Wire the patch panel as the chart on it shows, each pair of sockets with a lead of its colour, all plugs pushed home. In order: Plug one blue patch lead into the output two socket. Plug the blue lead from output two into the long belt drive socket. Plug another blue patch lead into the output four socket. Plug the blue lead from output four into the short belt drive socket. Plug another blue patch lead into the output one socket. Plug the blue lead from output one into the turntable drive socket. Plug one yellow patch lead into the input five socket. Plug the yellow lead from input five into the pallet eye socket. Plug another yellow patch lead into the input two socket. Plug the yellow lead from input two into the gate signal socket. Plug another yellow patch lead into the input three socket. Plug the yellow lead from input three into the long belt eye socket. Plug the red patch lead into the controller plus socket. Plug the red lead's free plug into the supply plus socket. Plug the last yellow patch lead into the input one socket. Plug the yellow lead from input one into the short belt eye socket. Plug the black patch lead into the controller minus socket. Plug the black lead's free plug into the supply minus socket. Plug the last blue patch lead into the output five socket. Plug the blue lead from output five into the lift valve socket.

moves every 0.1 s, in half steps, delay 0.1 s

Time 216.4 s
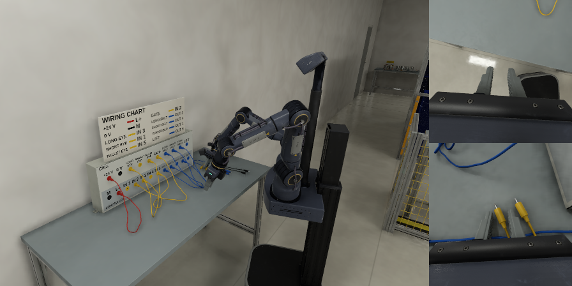C522 R488721683458571443419500559026e549621680 L494662520467593517545500589026e584574519

R500498500
hold
hold
hold
hold
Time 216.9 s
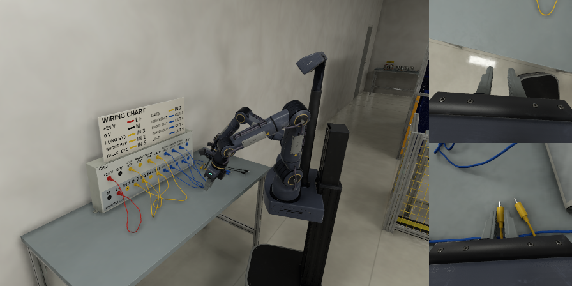C522 R488721684458571443419500559011e549621680 L494662520467593517545500589026e584574519

hold
R503480501
R503460501498502501500
R500430500498506504500
R499412498494510506500
R496388500489518509500
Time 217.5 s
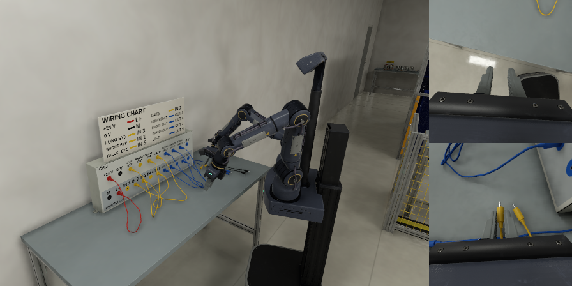C522 R488712684455569444421500562011e551615679 L494662520467593517545500589026e584574519

R494372501485526513500
R494362501482530517500
R494362501483532519500
R492360502482534522500
R490360503484534521500
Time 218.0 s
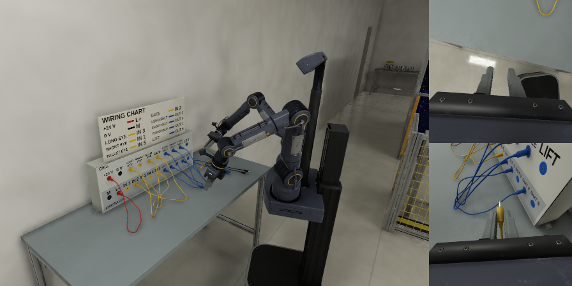C522 R486675684431553450441500581011e570591676 L494662520467593517545500589026e584574519

R494360506487532521500
R494360506490530522500
R496362505490530522500
R496360505490530522500
R497364506493528520500
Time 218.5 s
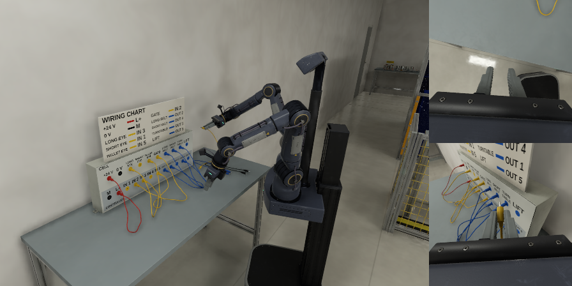C522 R484639686411533468466500594011e593577671 L494662520467593517545500589026e584574519

R497362506494528522500
R497360506496528521500
R500360507496528521500
R500360507497526523500
R501362506499526522500
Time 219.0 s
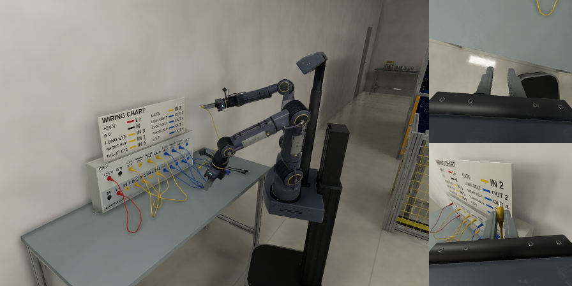C522 R483604687402515490490500600011e612573670 L494662520467593517545500589026e583574519

R501362506500526521500
R502358508500528521500
R502358508500526521500
R502362508502526520500
R504362507502526520500
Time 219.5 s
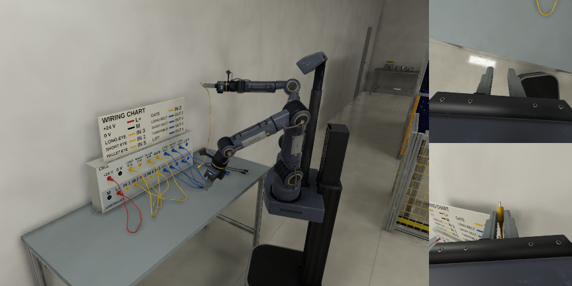C522 R483572689401499511511500599011e618572670 L494662520467593517545500589026e583574519

R506364506504524519500
R506380506504522519500
R504404507504518514500
R503428505503512510500
R504454502503508505500
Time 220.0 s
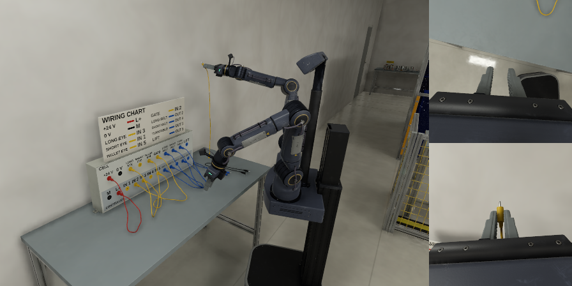C522 R483542690406484530530500595011e614572667 L494663520467593517545500589026e583574519

R504476502
R503490501
R503498501501500502500
hold
hold
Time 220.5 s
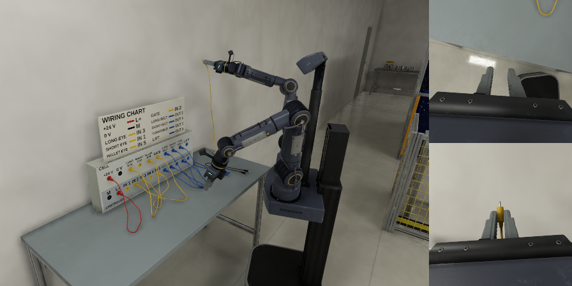C522 R483539690407482532532500595011e613572667 L494663520467593517545500589026e583574519

hold
hold
B502504500
B504512500
B508521500
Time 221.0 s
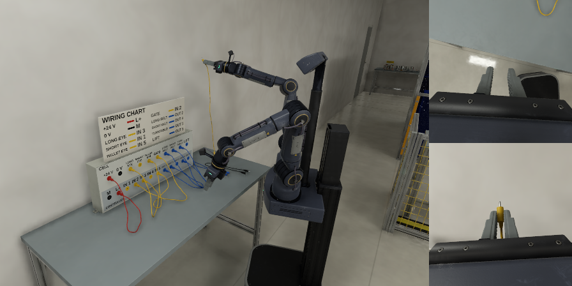C522 R482539690407482532532500595011e611572665 L493662519467593516545500589026e582574517

R499498491500500500500 B511530500
B514539500
R500498496 B516546500
B519551500
B521557500
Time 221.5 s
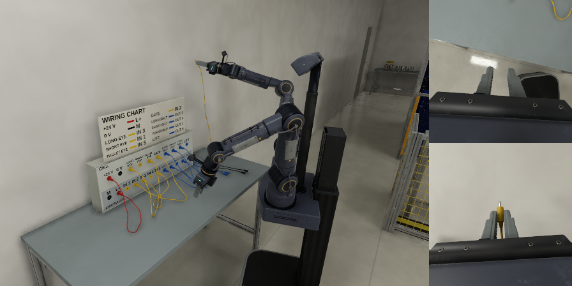C522 R469539671407482532532500595011e599572647 L480662501467593517545500589026e570574499

B522562500
B523565500
B525569500
B525569500
B525570500
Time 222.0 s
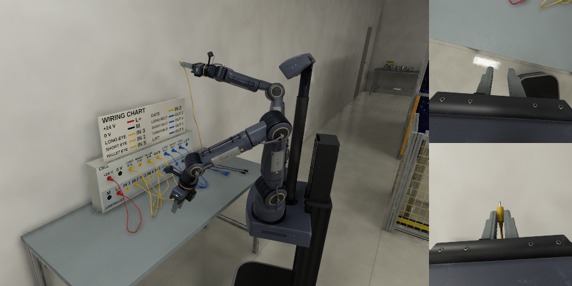C522 R448539642407482532532500595011e578572618 L459662471467593517545500589026e549574470

B524567500
B524565500
B522559500
B520555500
B518549500
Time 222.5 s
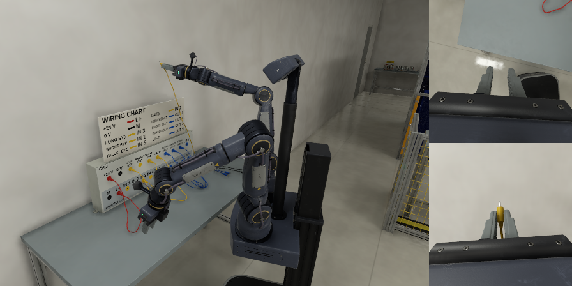C522 R428539613407482532532500595011e559572590 L439663443467593517545500589026e529574442

B515542500
B513535500
B510527500
B506518500
B503508500
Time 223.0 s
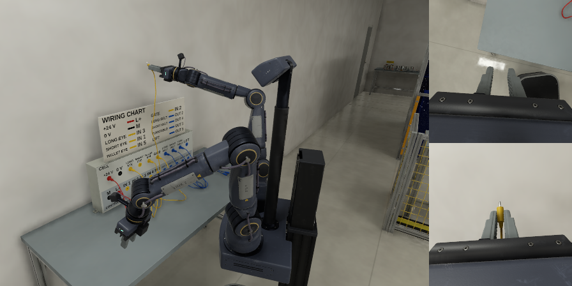C522 R418539598407483532532500595011e548572575 L429663428467593517545500589026e519574427

hold
hold
hold
hold
hold
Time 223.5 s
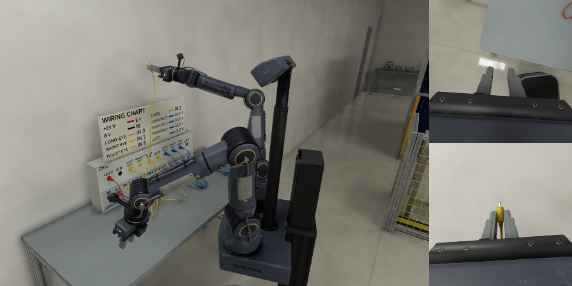C522 R418539599407482532532500595011e548572575 L429663428467593517545500589026e519574427

hold
hold
hold
hold
hold
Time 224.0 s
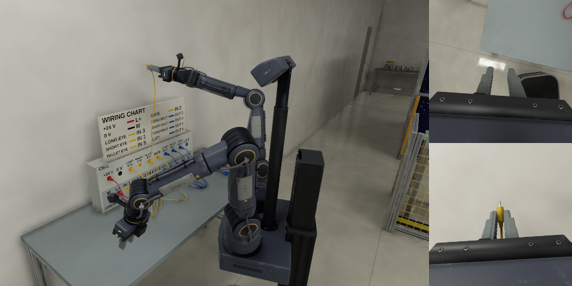C522 R418539599407482532532500595011e548572575 L429663428467593517545500589026e519574427

hold
hold
hold
hold
hold
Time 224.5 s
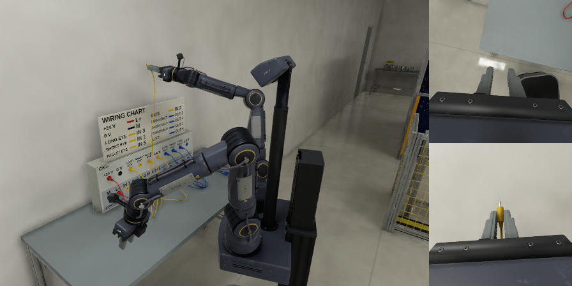C522 R418539599407482532532500595011e548572575 L429663428467593517545500589026e519574427

hold
hold
hold
hold
hold
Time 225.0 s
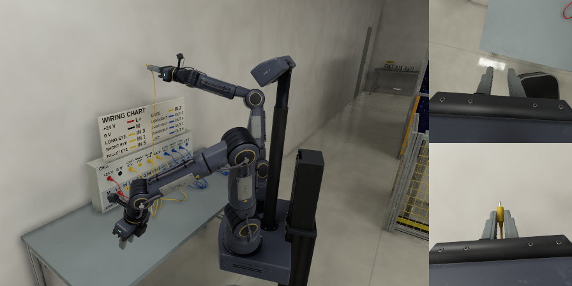C522 R418539599407482532532500595011e548572575 L429663428467593517545500589026e519574427

hold
hold
hold
hold
hold
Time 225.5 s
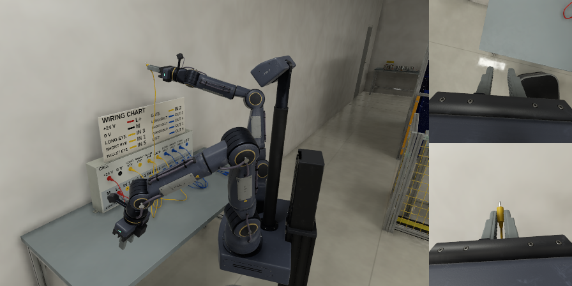C522 R418539599407482532532500595011e548572575 L429663428467593517545500589026e519574427

hold
hold
hold
hold
hold
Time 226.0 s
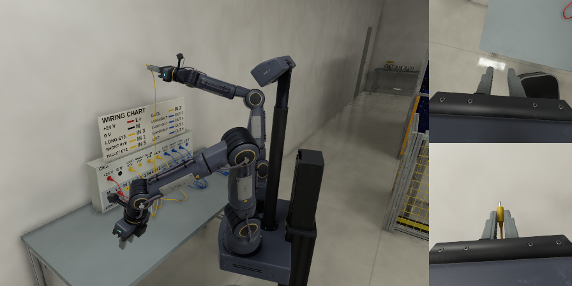C522 R418539599407482532532500595011e548572575 L429663428467593517545500589026e519574427

hold
hold
hold
hold
hold
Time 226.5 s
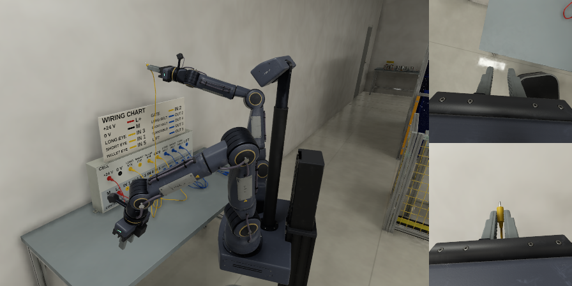C522 R418539599407482532532500595011e548572575 L429663428467593517545500589026e519574427

hold
hold
hold
hold
hold
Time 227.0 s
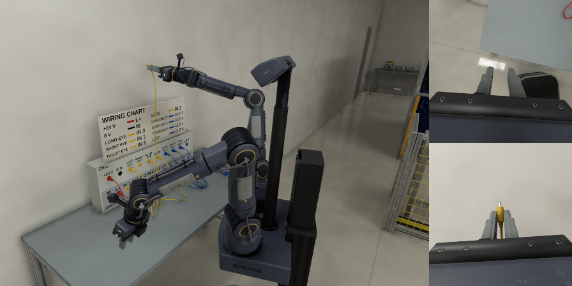C522 R418539599407482532532500595011e548572575 L429663428467593517545500589026e519574427

hold
hold
hold
hold
hold
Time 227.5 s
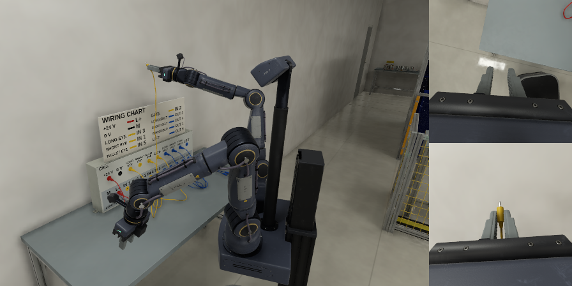C522 R418539599407482532532500595011e548572575 L429663428467593517545500589026e519574427

hold
hold
hold
hold
hold
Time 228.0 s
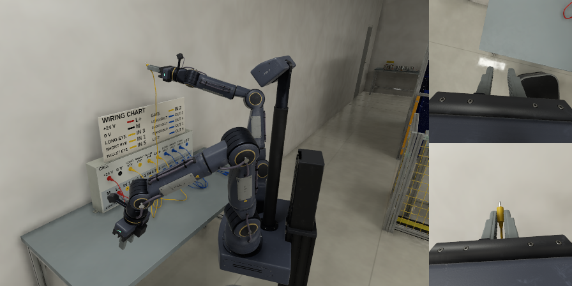C522 R418539599407482532532500595011e548572575 L429663428467593517545500589026e519574427

hold
hold
hold
hold
hold
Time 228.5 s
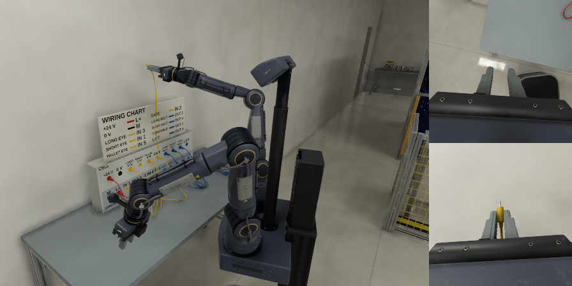C522 R418539599407482532532500595011e548572575 L429663428467593517545500589026e519574427

hold
hold
hold
hold
hold
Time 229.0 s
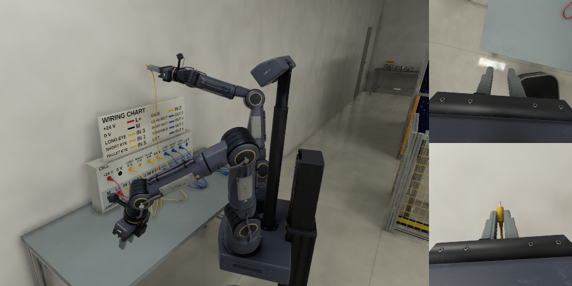C522 R418539599407482532532500595011e548572575 L429663428467593517545500589026e519574427

hold
hold
hold
hold
hold
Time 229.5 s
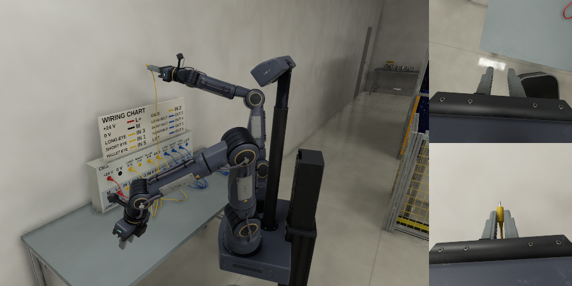C522 R418539599407482532532500595011e548572575 L429663428467593517545500589026e519574427

hold
hold
hold
hold
hold
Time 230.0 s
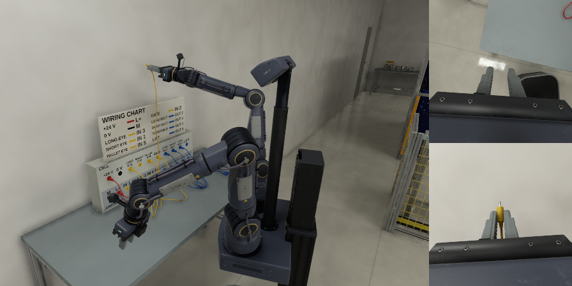C522 R418539599407482532532500595011e548572575 L429663428467593517545500589026e519574427

R505498501
R519500505499502498500
R539502512498504497500
R567502519498506492500
R588502528496508489500
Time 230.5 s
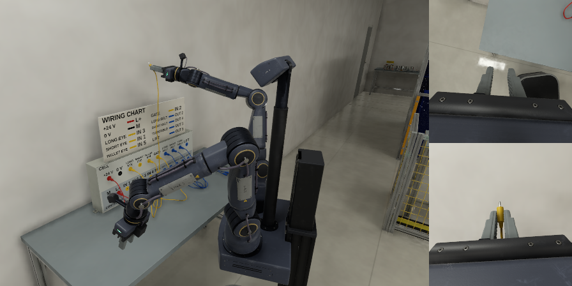C522 R425540601407485534535500594011e554572577 L429663428467593517545500589026e519574427

R610504534495512487500
R623508537494514485500
R629508539494514485500
R630508541491514484500
R632506541491514484500
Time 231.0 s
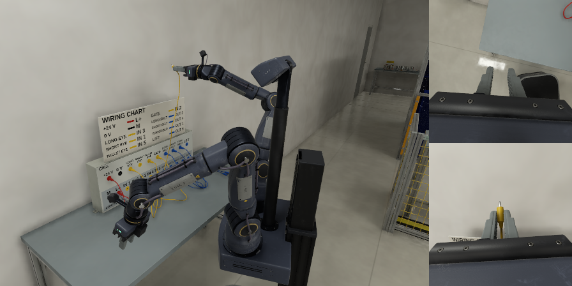C522 R455542610411499545545500589011e577579587 L429663428467593517545500589026e519574427

R630506541491514484500
R626506538491514484500e559540526
R619508535492512486500
R602514529492512486500
R578522520491510489500
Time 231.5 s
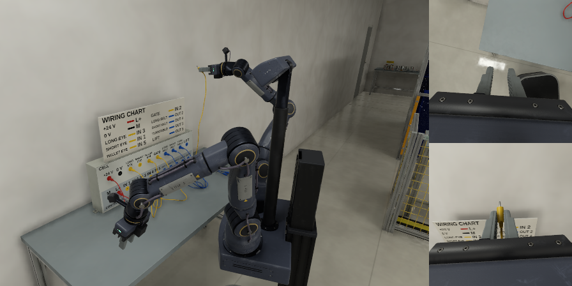C522 R484544619416511553553500584011e590587592 L429662428467593517545500589026e519574427

R539538500492508491500
R510556485494504490500
R480574470494502490500e508504498
R462588457492502491500e501500497
R448602449492500491500e494492494
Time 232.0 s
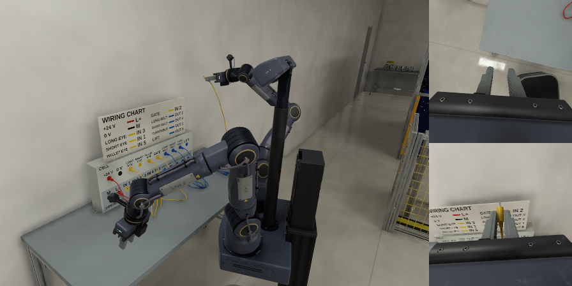C522 R487560615421523556558500582011e597592592 L429662428467593517545500589026e519574427

R445606449493500488500e488486491
R444610447491500489500e481480490
R446610446491500489500e472476488
R446608446491498489500e465472488
R446610446491500489500e455468487
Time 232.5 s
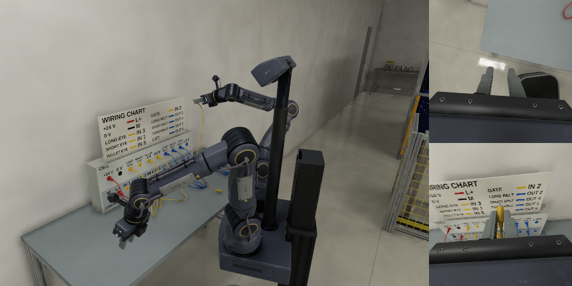C522 R474585603423533555558500581011e593588590 L429662428467593517545500589026e519574427

R446612446491500489500
R446610446493500488500
R445610444493498488500
R446610446492498491500
R446610446492500491500
